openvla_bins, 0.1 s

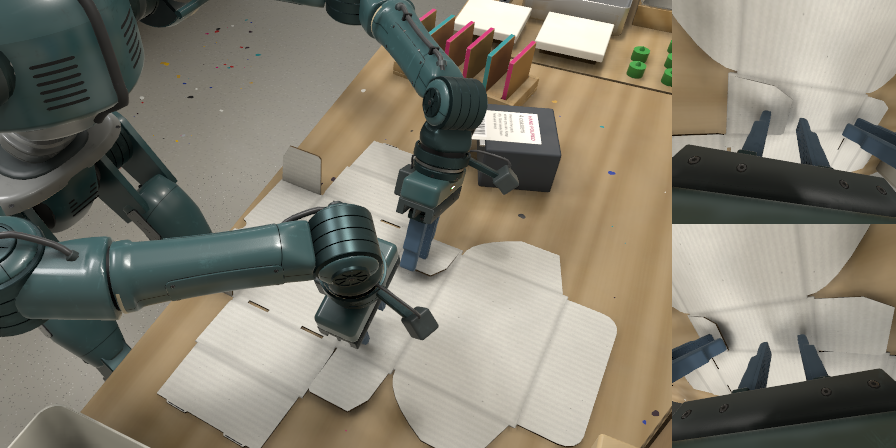R 39 114 763, 15 46 88, -45 82 -35, 36. L 107 41 845, -17 89 43, -47 31 -82, 35. Base. Camera 660, 0 -70 -71

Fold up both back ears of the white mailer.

119 138 118 120 122 127 83 128 128 128 128 128 128 82 128 128 128
